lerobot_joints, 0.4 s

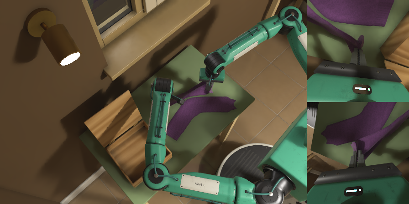R joints 103 25 -99 102 101 -84 129, 548 -46 102, 0 0 -100, 80 60 0, 4. L joints 93 36 -88 91 88 -91 58, 657 181 101, 9 0 -100, -7 100 -1, 4. Torso joints 501. Camera 231 566 1422, 32 -25 -91, -73 -68 -7
{"right_j1.pos": 103.5, "right_j2.pos": 24.8, "right_j3.pos": -99.0, "right_j4.pos": 101.8, "right_j5.pos": 101.2, "right_j6.pos": -84.1, "right_j7.pos": 128.8, "right_grip.pos": 3, "left_j1.pos": 93.4, "left_j2.pos": 36.2, "left_j3.pos": -87.6, "left_j4.pos": 90.8, "left_j5.pos": 88.4, "left_j6.pos": -91.2, "left_j7.pos": 58.3, "left_grip.pos": 3, "t1.pos": 501.5}

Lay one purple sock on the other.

{"right_j1.pos": 103.5, "right_j2.pos": 28.4, "right_j3.pos": -98.1, "right_j4.pos": 111.0, "right_j5.pos": 101.0, "right_j6.pos": -83.8, "right_j7.pos": 130.7, "right_grip.pos": 4, "left_j1.pos": 92.4, "left_j2.pos": 38.9, "left_j3.pos": -86.2, "left_j4.pos": 99.0, "left_j5.pos": 93.0, "left_j6.pos": -94.6, "left_j7.pos": 68.0, "left_grip.pos": 5, "t1.pos": 501.5}
